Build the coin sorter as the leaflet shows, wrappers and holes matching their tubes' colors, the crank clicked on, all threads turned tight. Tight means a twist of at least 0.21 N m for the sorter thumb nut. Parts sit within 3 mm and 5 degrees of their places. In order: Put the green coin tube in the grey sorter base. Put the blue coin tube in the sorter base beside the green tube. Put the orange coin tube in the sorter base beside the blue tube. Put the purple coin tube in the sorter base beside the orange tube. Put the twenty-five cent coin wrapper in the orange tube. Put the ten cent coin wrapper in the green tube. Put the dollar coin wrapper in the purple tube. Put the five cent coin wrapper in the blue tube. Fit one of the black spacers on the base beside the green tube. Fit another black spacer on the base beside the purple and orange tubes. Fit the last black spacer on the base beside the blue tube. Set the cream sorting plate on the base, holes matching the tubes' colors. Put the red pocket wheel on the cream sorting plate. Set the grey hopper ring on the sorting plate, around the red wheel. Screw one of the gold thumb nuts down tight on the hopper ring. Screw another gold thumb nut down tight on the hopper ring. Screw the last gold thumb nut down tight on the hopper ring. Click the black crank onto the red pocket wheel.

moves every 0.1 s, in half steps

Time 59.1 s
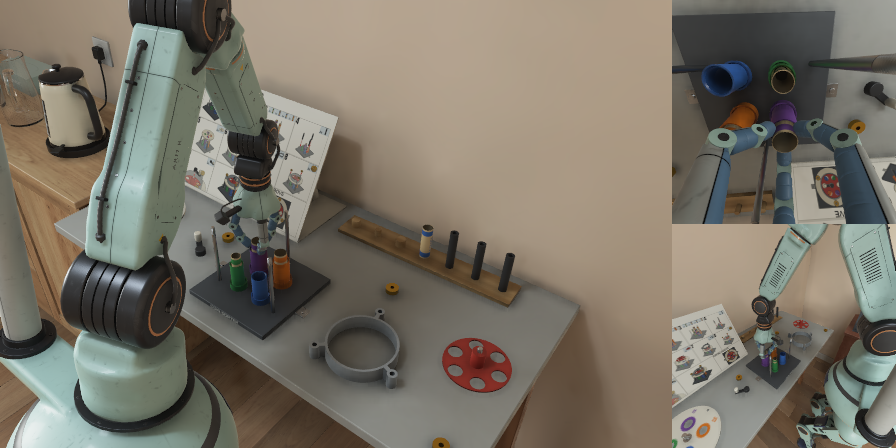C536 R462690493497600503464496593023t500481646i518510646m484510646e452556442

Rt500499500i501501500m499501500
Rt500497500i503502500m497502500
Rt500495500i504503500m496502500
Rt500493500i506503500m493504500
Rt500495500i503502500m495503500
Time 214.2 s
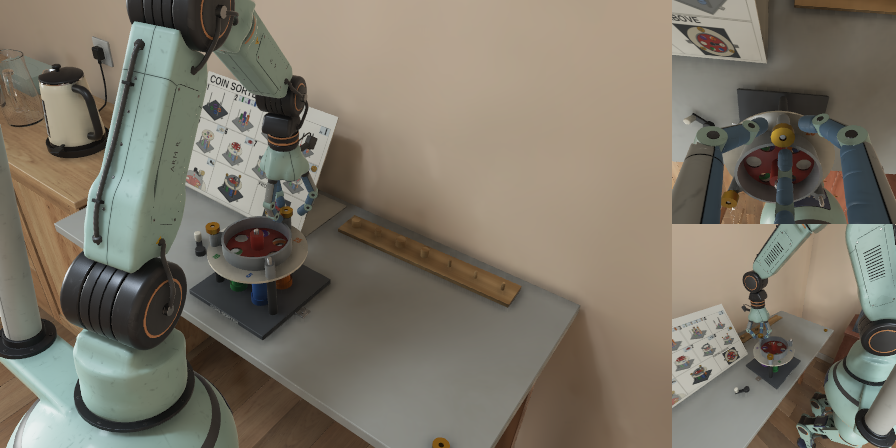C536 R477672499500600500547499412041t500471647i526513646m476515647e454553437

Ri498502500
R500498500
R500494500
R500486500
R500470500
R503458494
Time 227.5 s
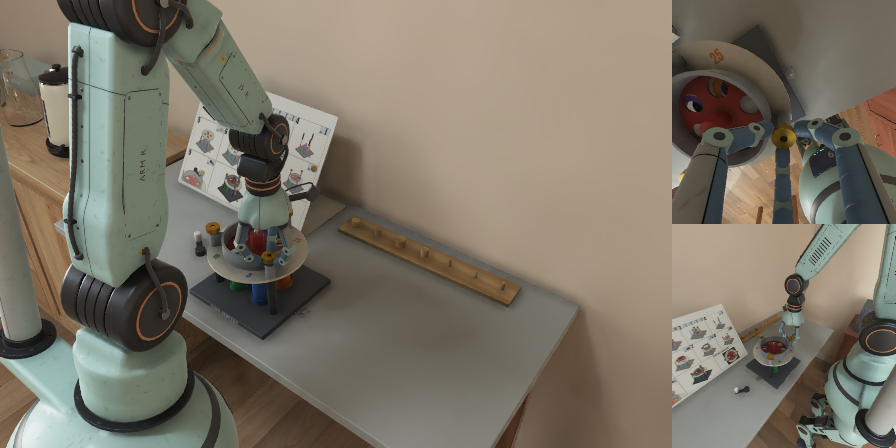C536 R472672461501600500499500400028t500478646i519511645m480509646e446542411

R502498502500388502500t500499501i501501501m498502501
R502498500500384500500i501501501
R500498500500382500500t500499501
R500498500498384500500t500499500i501501500m500501500
R500500500498382500500t500499500m500501500
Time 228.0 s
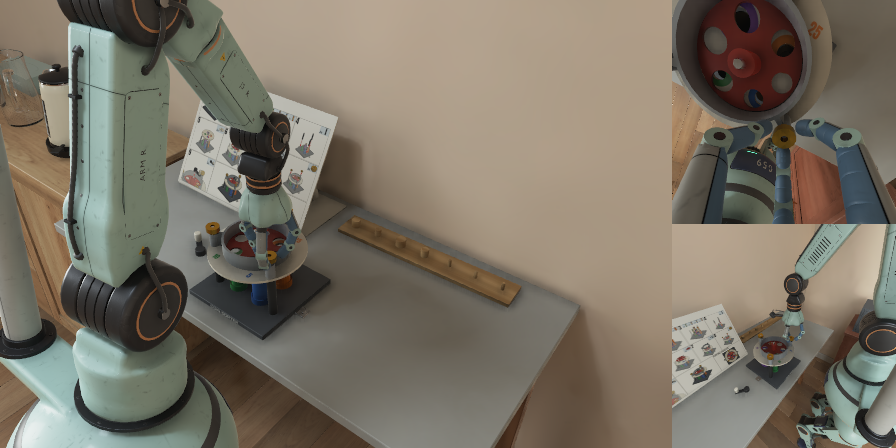C536 R472671461500600500588499452031t500476647i520512646m479511647e446542411

R500500500500384500500t500499500
R500498500500382500500
R502498500500382500500
R502500500498382500500
R500500500498382500500
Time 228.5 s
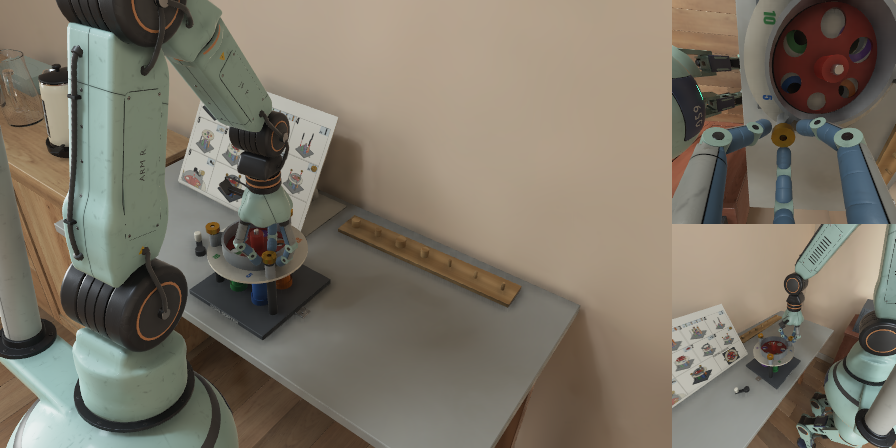C536 R472671461501600500583499556033t500475647i521513646m479512647e446542411

R500500500500382500500
R500498500500384500500
R500498500500380500500
R500500500500382500500
R500502500498382500500
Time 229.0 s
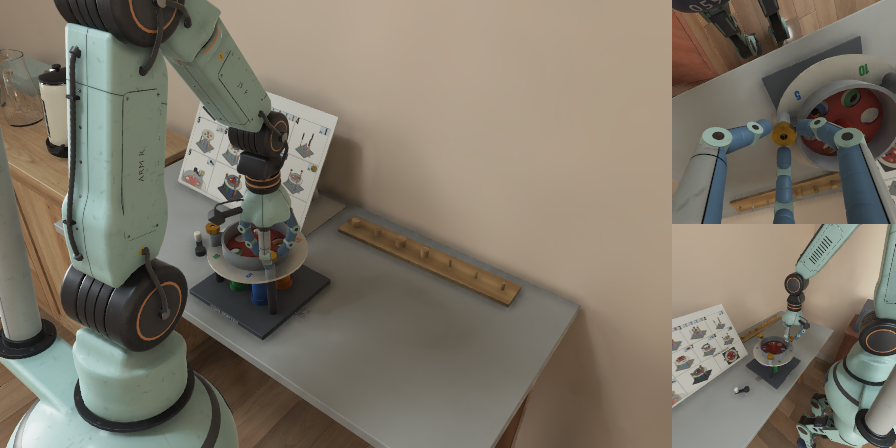C536 R472671461501600501487499599033t500475647i521513646m479512647e445542410

R500500500498382500500
R500500500500384500500
R500500498500384500500
R500500498498382500500
R500500500498384500500
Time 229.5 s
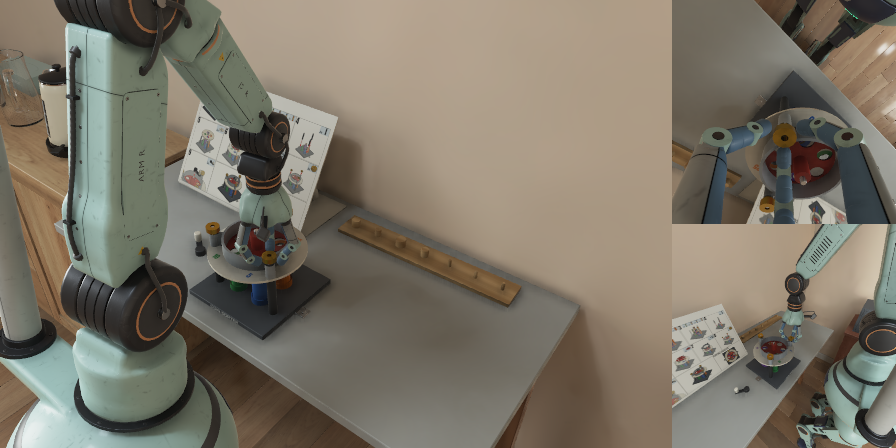C536 R472671461501600501410500543033t500475647i521513646m479512647e446542410

R500500502500382500500
R500500500500382500500
R500500500500382500500
R500500500500392500500
R500500500500432500500
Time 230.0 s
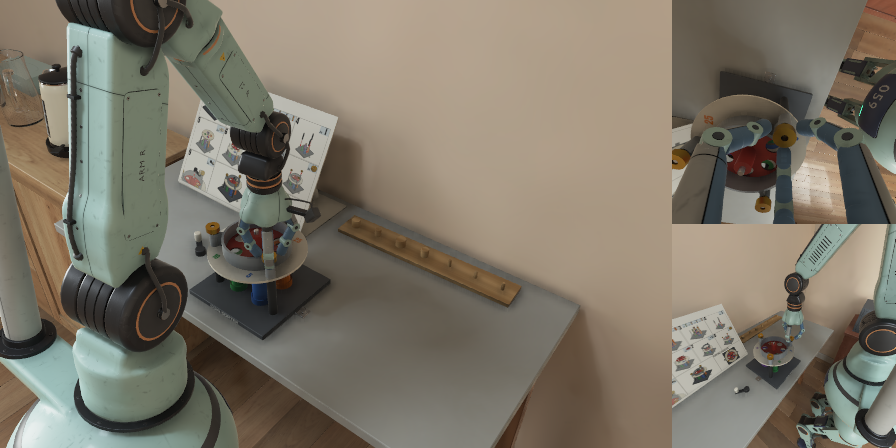C536 R472671461500600501426501432033t500475647i521513646m479512647e446542411

R500500500500476500500
R500500500500496500500
hold
Rt500505500i496497501m505497500
R500500500500504500500i492495501
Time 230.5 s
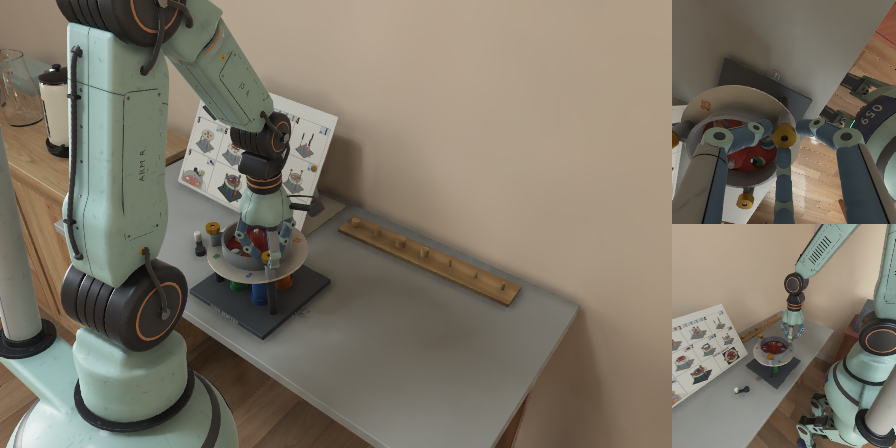C536 R472671461500600500434501425029t500478647i520512647m481511647e446542411

R500500500500506500500t500505500i496498500
R500500500500506500500t500505500i499499500m501500500
R500500500500514500500t500501500i497498499m502499499
R500500500500554500500t500506497i488493495m510494495
R500500500500594500500t500511494i481490490m517489491
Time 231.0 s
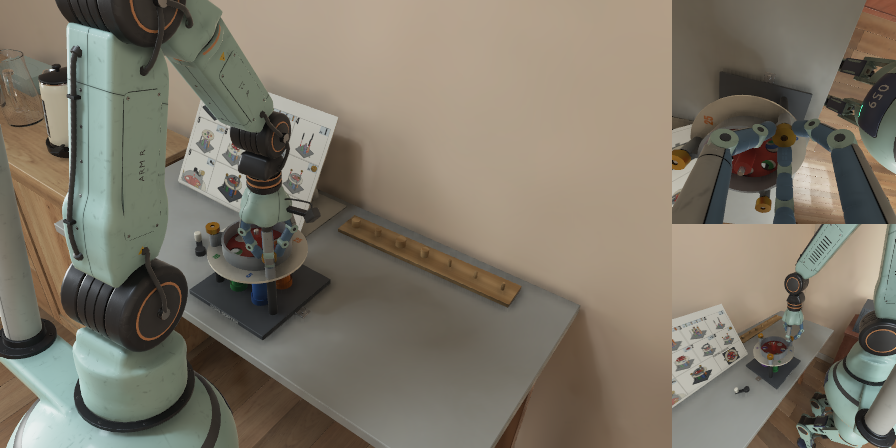C536 R472671461500600500415500447022t500481646i517509647m483511647e446542411

R500500500500612500500t500514493i479489488m520487489
R502500500500618500500t500515493i478489487m520486488
R502500500500618500500t500515492
R502500500500618500500
R502500502500618500500
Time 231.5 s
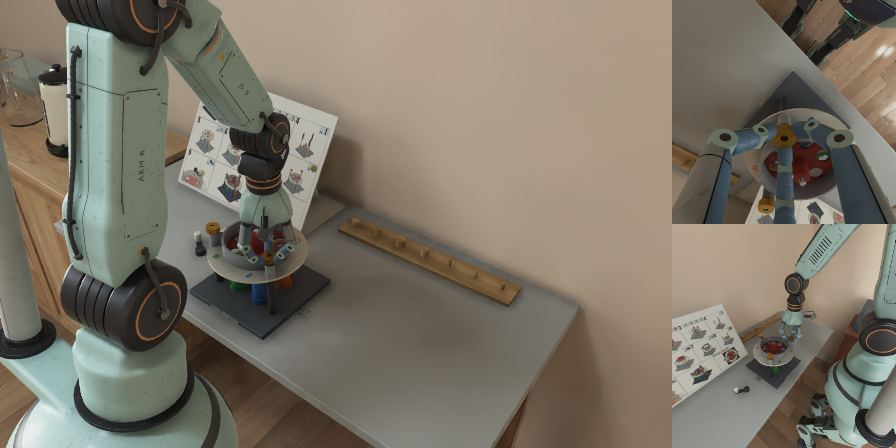C536 R472671461501600501409500542021t500482646i516509647m484511646e446542411

R502500502500618498500
R502500500500618498500
R502500500502620500500
R502500500502618500500
R502500500500618500500
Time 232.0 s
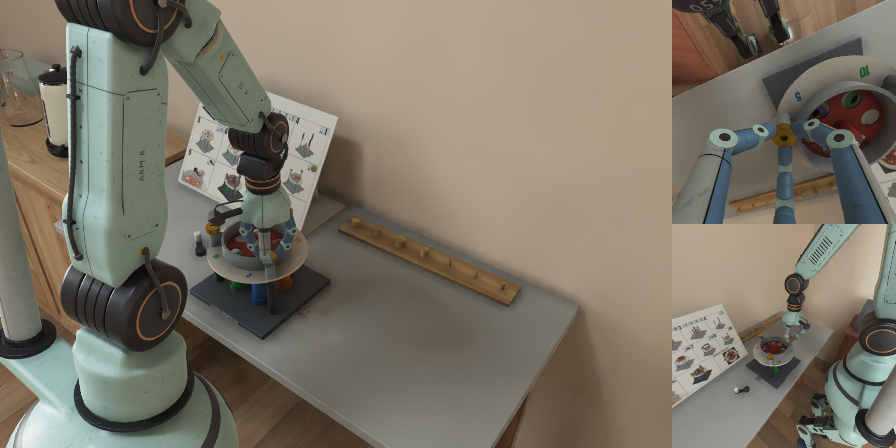C536 R472671461501600501497499600020t500482646i516509647m485510646e446542411

R502500500500618500500t500515493i478489487m518485488
R502500500500618500500
R502500500500616500500
R502500500500618500500
R502500500500616500500
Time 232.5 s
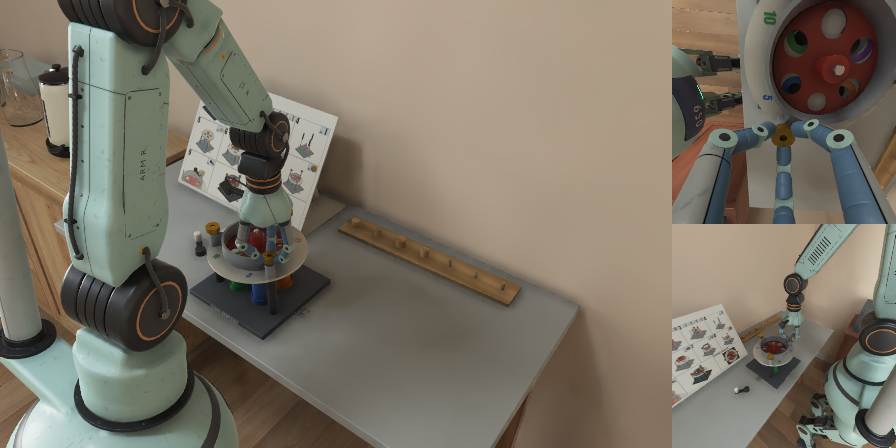C536 R472671461501600499593499537020t500481646i516508646m484509646e446542411

R500500500500616498500
R500500500500618498500
R500500500500618500500
R500500500500616500500
R500500500500620500500
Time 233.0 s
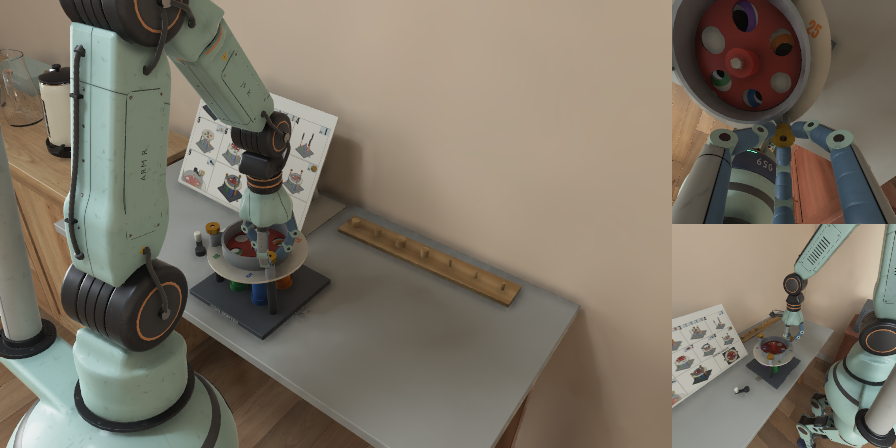C536 R472672461500600499576499435020t500481646i515509646m484509646e446543412

R500500500502616498500
R500500500500620498500
R500500500500618500500t500516492i480489488
R500500502500610500500
R500500502500570500500
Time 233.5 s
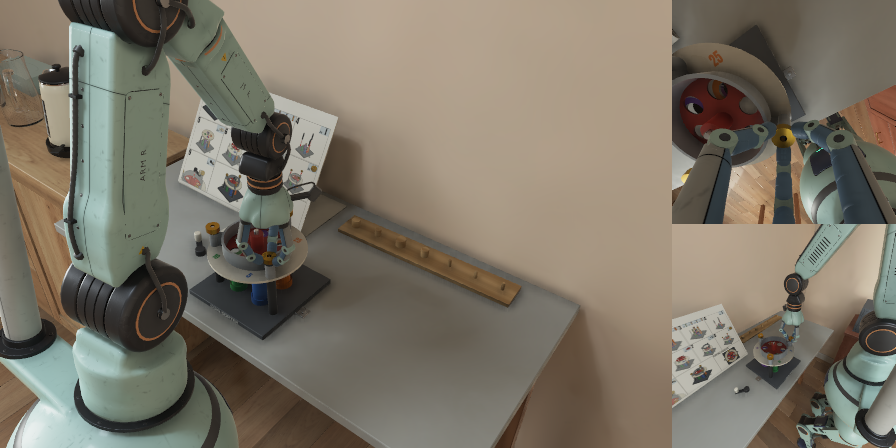C536 R472672461500600500482500402020t500482646i515509646m484509646e446543411

R500500502500526500500
hold
hold
R500498502500496498500t500512495i485491492m514489492
R500500502500492498500t500504499i495497498m505496498
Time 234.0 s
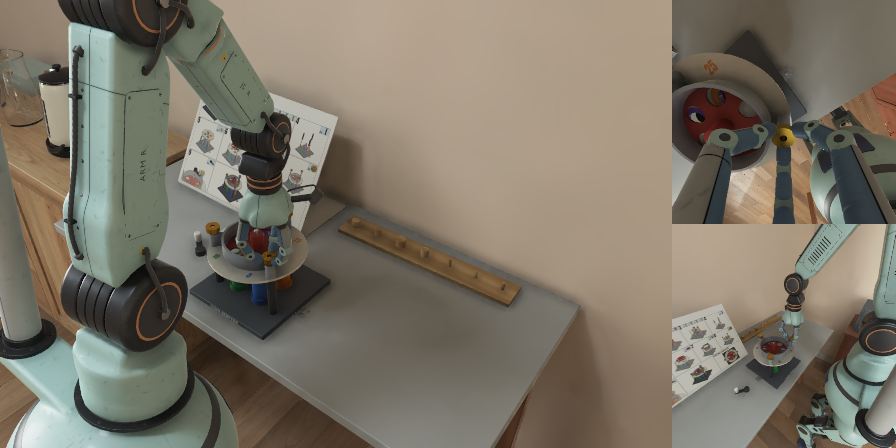C536 R472672461500600500478500402021t500482646i515509647m483509647e446542411

R500500502500492500500t500499500i501500500m499500500
R500500502500484500500t500497500i503501500m498502500
R500500500500446500500t500495500i504502500m496502500
R500500500500404500500
R500500500500386500500t500498500i503501500
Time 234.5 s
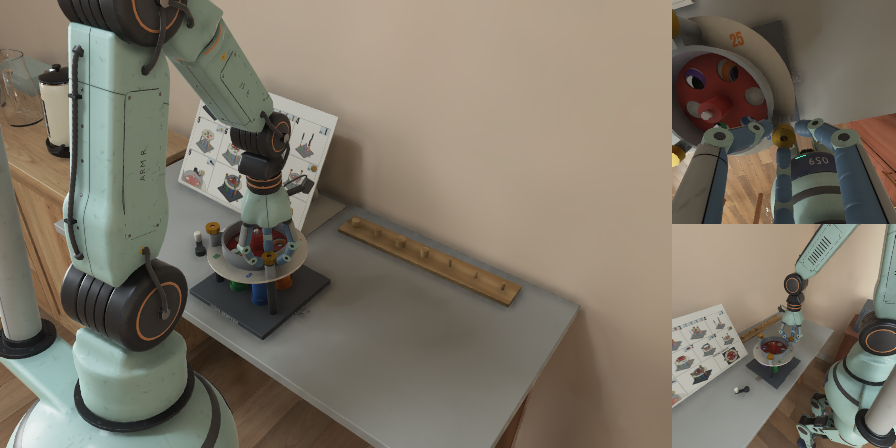C536 R472671461500600500528500404031t500476647i520512647m479512647e446542411

R500500500500384500500t500499500m499501500
R500500500498382500500t500499500
R500500500498382500500
R500500500500384502500
R500500500500382502500
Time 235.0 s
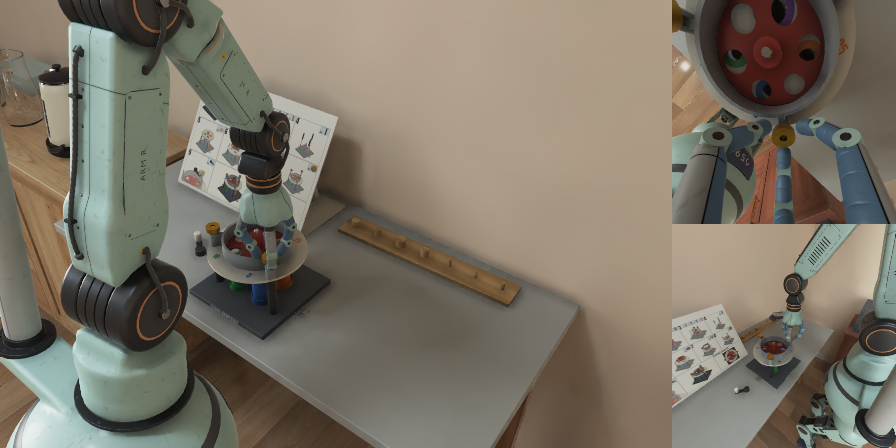C536 R472671461501600499598499482033t500475647i521512647m478512647e446542411

R500500500500382500500
R500500500500384500500
R500500500500382500500
R500500500500382500500
R500500500498382500500
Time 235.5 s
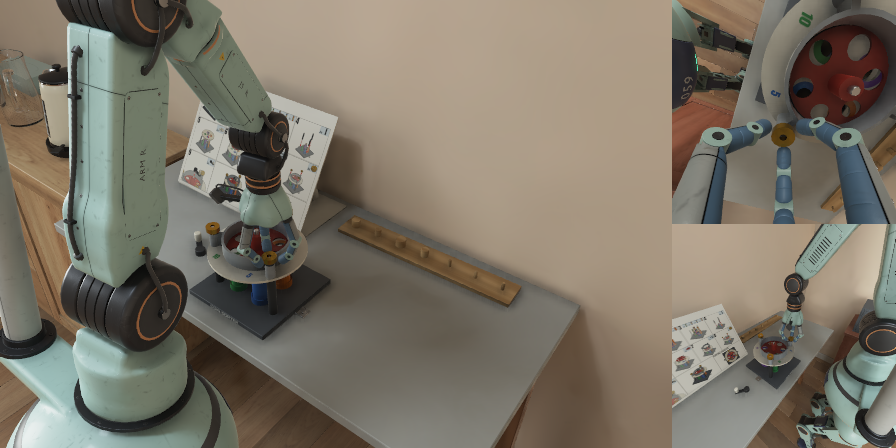C536 R472671461501600500561499579033t500475647i521512647m478512647e446542411

R500500500498382500500
R500500500500380500500
R500500498500384500500
R500500498500382500500
R500500500498384500500
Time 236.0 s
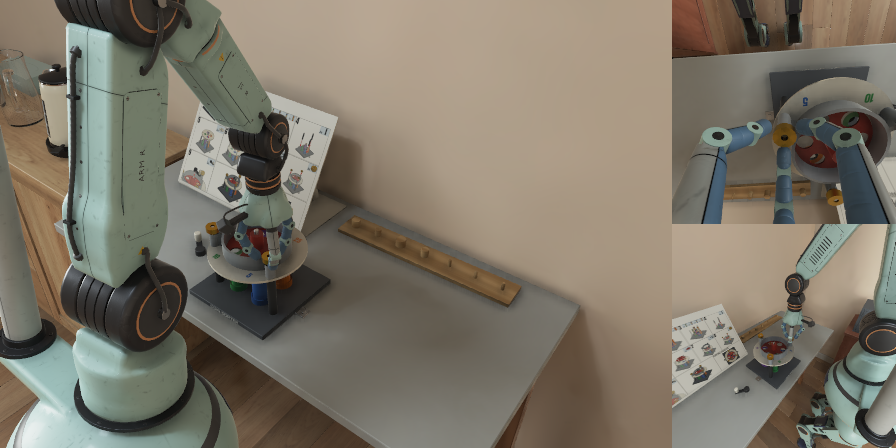C536 R472671461501600501456500590033t500475647i521512647m478512647e446542410

R500500502498382500500
R500500502500382500500
R500500500500380500500
R500500498500384500500
R500500500500384500500
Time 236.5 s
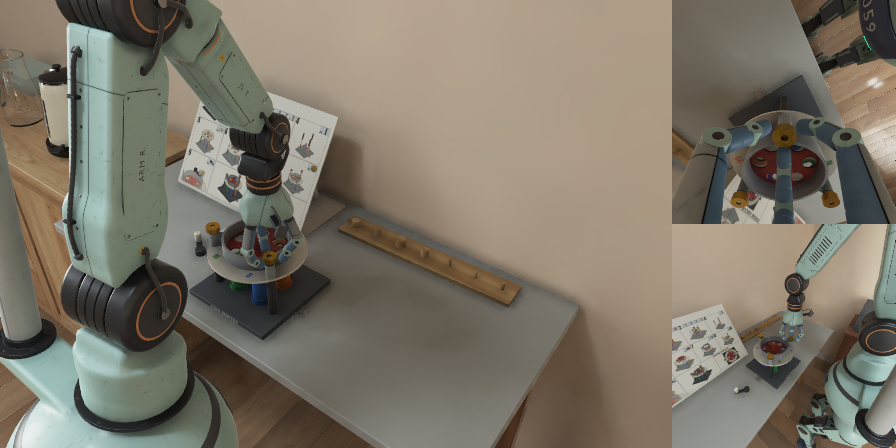C536 R472671461500600501400500501033t500475647i521512647m478512647e446542411

R500500500500380500500
R500500500498384500500
R500500500498392500500
R500500500500430500500
R500500500502474500500
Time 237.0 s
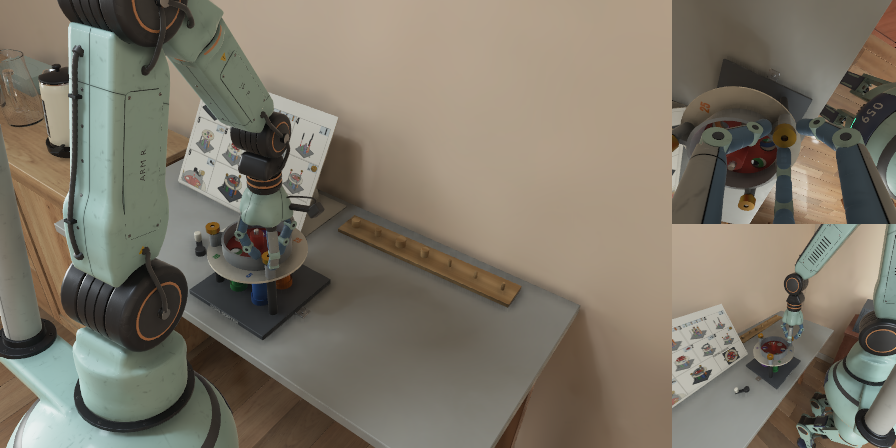C536 R472671461500600500434500425033t500475647i521512647m478512647e446542411

hold
R500500500500500500500
Rt500505500i495497499m505497499
R500500500500504500500
R500500500500506500500t500505500i495497500m505497500
R500500500500508500500t500505500i499500500m504498500
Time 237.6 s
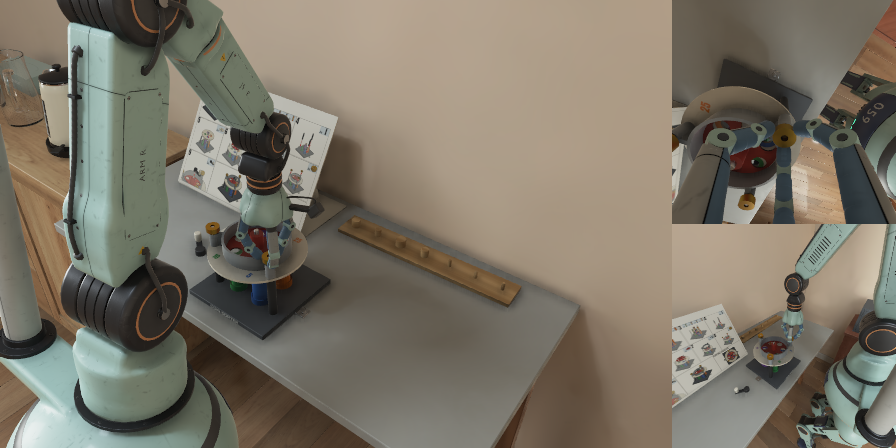C536 R472671461500600501433500426025t500480647i518510647m482510647e446542411

R500500500500514500500t500501500i499499500m501500500
R500500500500552500500t500506497i491495495m508495495
R500502500500594500500t500511494i483491491m515491491
R500500500500614500500t500514493i480490489m518488489
R500500500500620500500t500514493i479491488m518488489
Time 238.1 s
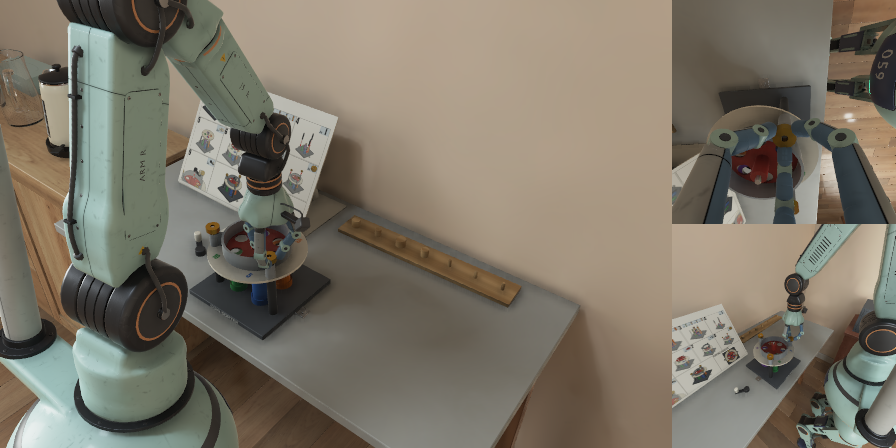C536 R472672461500600501402500479021t500482646i517508646m484510646e446542411

R500500500500616500500
R500498500500616500500i479492489
R500498502500620500500m518487489
R502500502500618500500
R502500502500618500500
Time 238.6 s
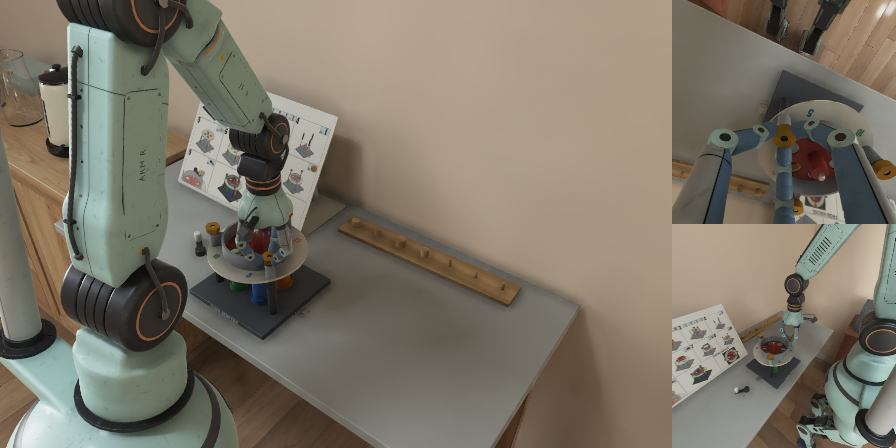C536 R472672461501600500436500577020t500482646i517508646m484510646e446542411

R502498502500618498500
R502498502500618498500
R502500502502618500500t500514493i478493489
R502500502502618500500
R502498500500618500500
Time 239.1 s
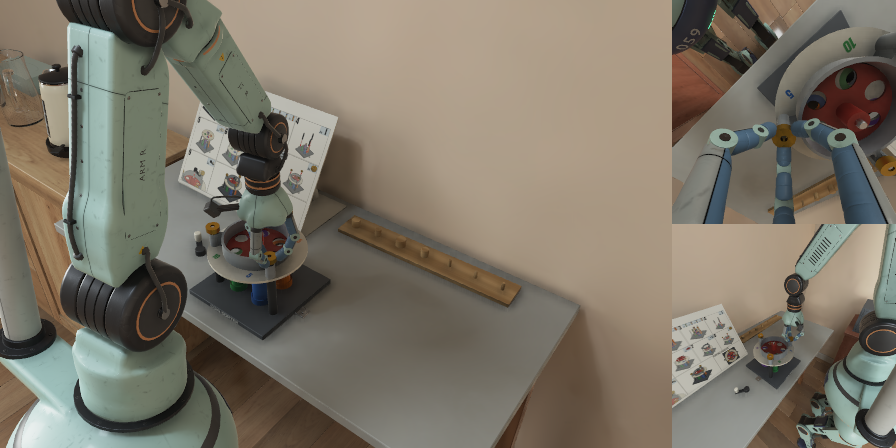C536 R472672461501600500540500592020t500482646i516508646m484509646e446542411

R502500500500618500500
R504500500500620500500
R504498500500620498500
R502500500500616498500
R502500498502616500500
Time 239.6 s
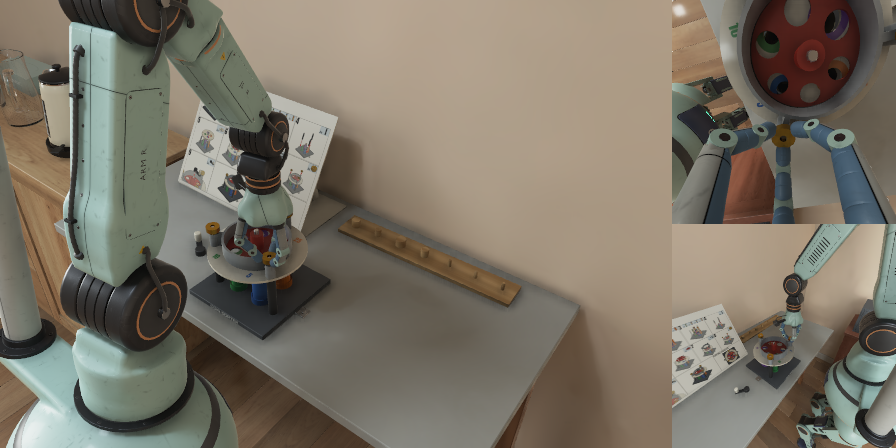C536 R472672462501600499599499516020t500482646i516508646m483509646e446543412

R502498498502620500500
R502500498500618500500i480494490
R500500498500618500500
R500498498500616500500
R500500498500616500500
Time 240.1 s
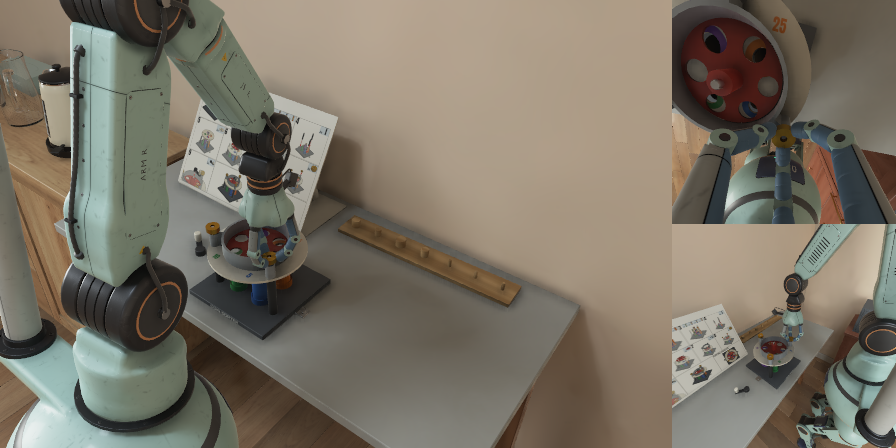C536 R472672461500600500559500419020t500482646i515509646m483508646e446543412

R500500500500618500500
R500500500500610500500
R500500500500570500500
Ri481492489m520489488
Rt500512495i483494492m517491491
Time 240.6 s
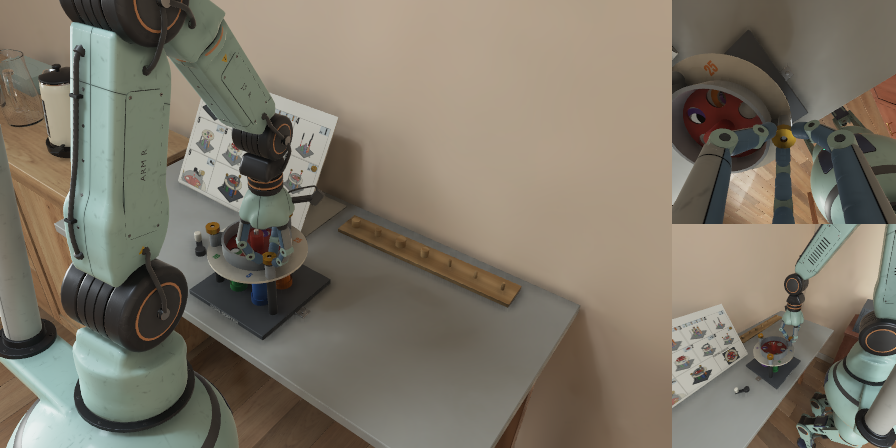C536 R472672461500600500477500403020t500482646i515509646m483509646e446543411

R500498500498500498500t500509496i486496494m515493493
Rm515492492
R498500500500500500500
Ri486495493
hold
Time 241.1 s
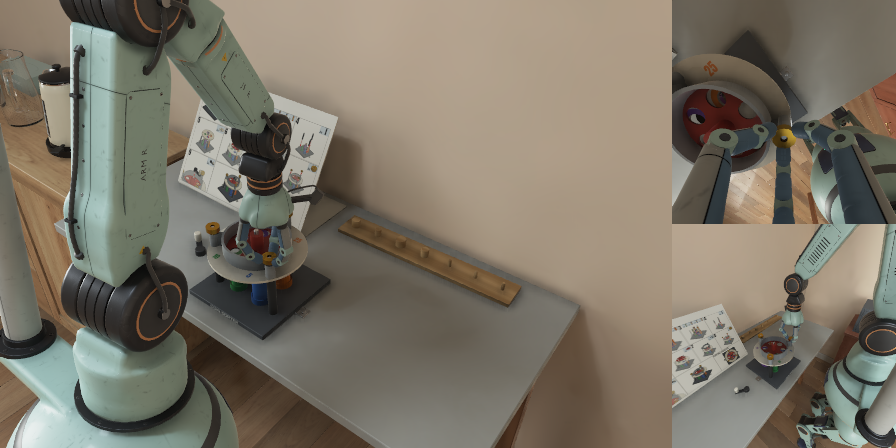C536 R472672461500600500477500403021t500482646i516510646m483509646e446543411

Rt500508497i488496495m512494494
R500500500500496500500t500503499i496499498m504498498
R500500500500494500500t500499500i501501500m499501500
R500500500500494500500t500497500i503502500m498502500
R500500500500486500500t500495500i504502500m497502500
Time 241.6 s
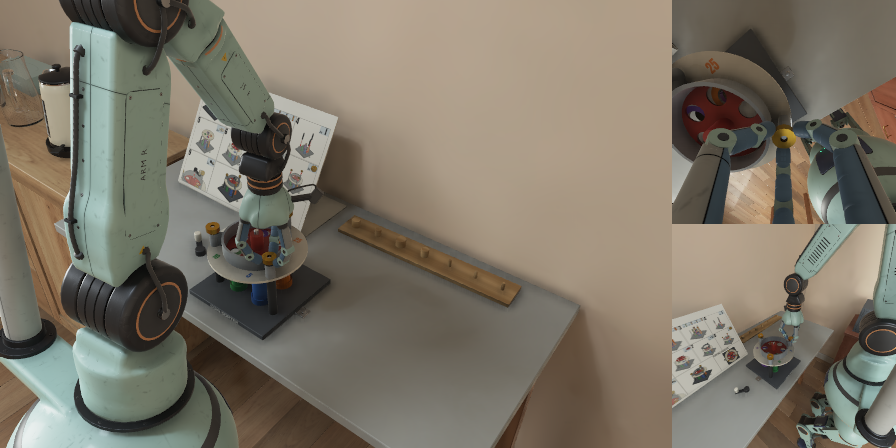C536 R472672461500600500481500402026t500479646i518511646m481510646e446543412

R500500500500446500500
R500500500500406500500i503501500
R500500500500386500500t500499500i502501500m499501500
R500500500500382500500t500499500
R500500500500384500500
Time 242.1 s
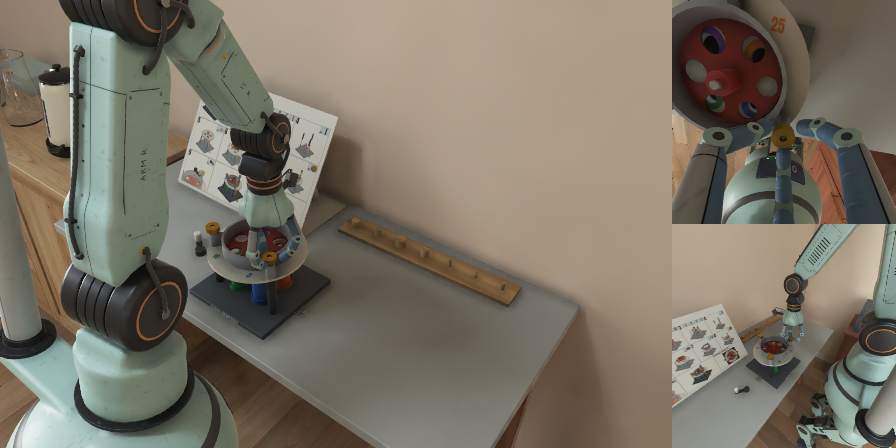C536 R472672461501600500558499419032t500476646i521512646m479512646e446543412

R500500500500384500500
R500500500498384500500
R500500500498382500500
R500500500500380502500
R500500500500382502500
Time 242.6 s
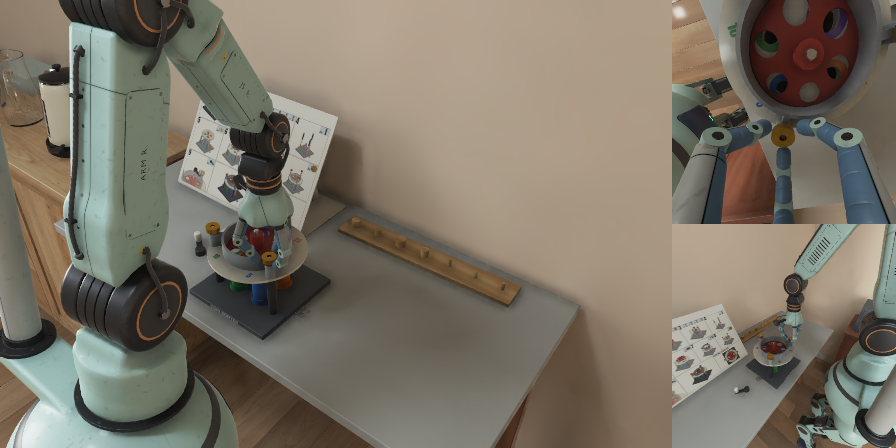C536 R472672461501600500597499526033t500476646i521513646m478512646e446543411

R500500500500384500500
R500500500500382500500
R500500500500384500500
R500500500500382500500
R500500500498382500500
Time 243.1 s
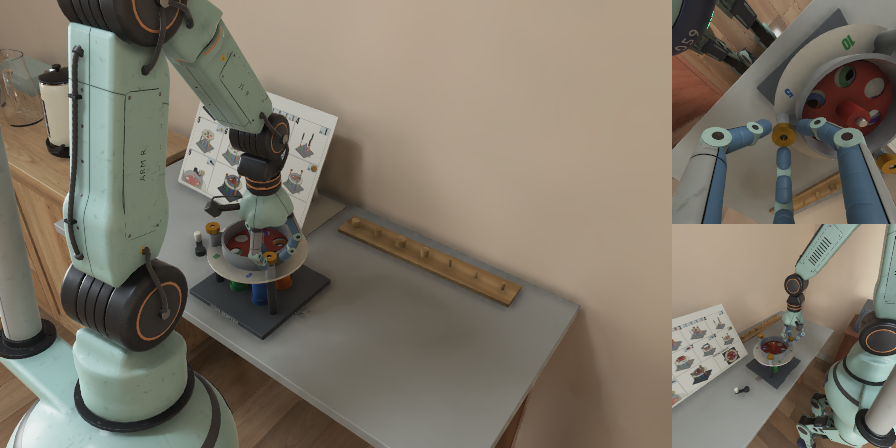C536 R472672461501600500520499598033t500476646i521513646m478512646e446542411

R500500500498382500500
R500500500500384500500
R500500500500384500500
R500500500500382500500
R500500500500384500500
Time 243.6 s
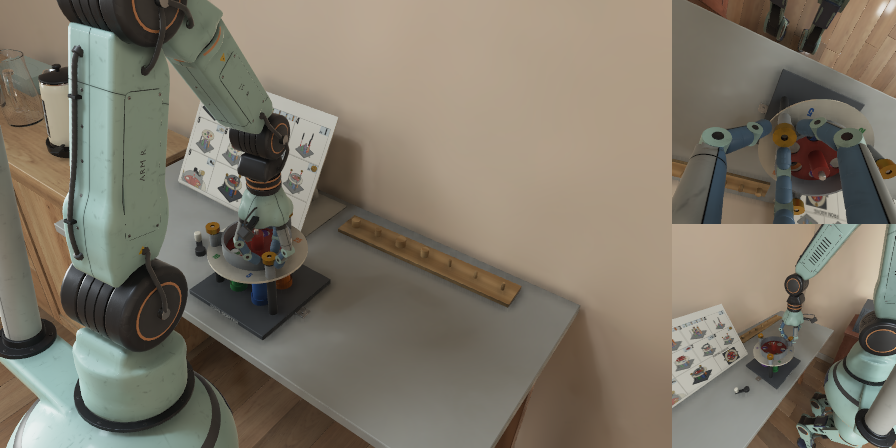C536 R472672461501600501429500570033t500476646i521513646m478512646e446542411

R500500500500384500500
R500500500500382500500
R500500500500382500500
R500500500500382500500
R500500500500382500500
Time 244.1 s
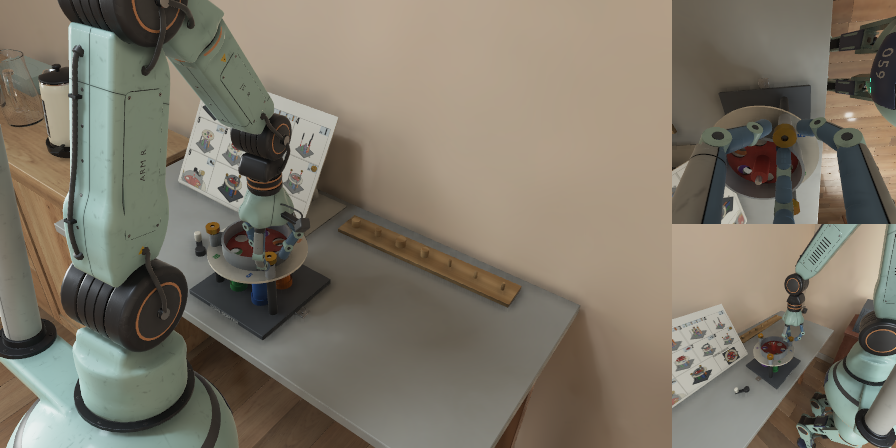C536 R472672461500600501409500458033t500476646i521513646m478512646e446542411

R500500500500390500500
R500500500500432500500
R500500500500476500500
hold
hold
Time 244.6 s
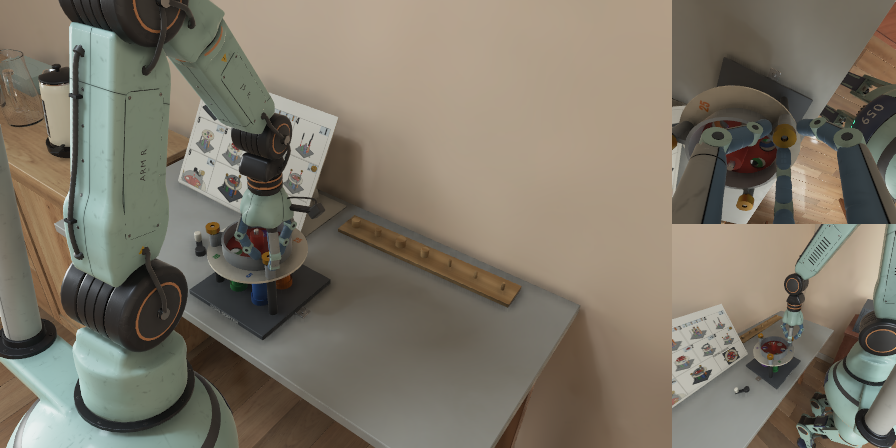C536 R472672461500600501434500425033t500476646i521513646m478512646e446543411

R500500500500504500500t500505500i495497500m505498500
R500500500500506500500t500501499i498498499m502499499
R500500500500506500500t500506498i491495497m509495497
R500500500500514500500t500504500i496498500m504498500
R500500500500554500500t500502501i502501501m498501501
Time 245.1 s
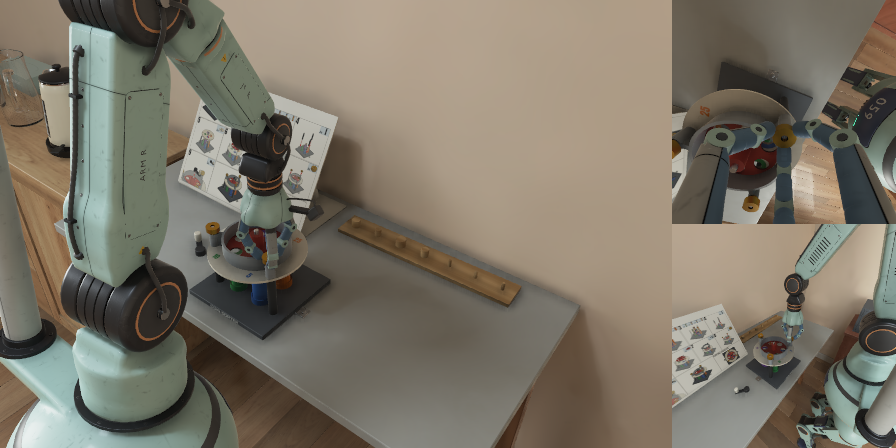C536 R472672461500600501426500433024t500480646i517510646m483511646e446543411

R500500500500594498500t500499500i498499499m502499499
R500500500500614500500t500506496i489494494m510493494
R500500500500618500500t500512494i482490490m518489490
R502500500500618500500t500513494i480490489m518489489
R502498502500616500500t500511495
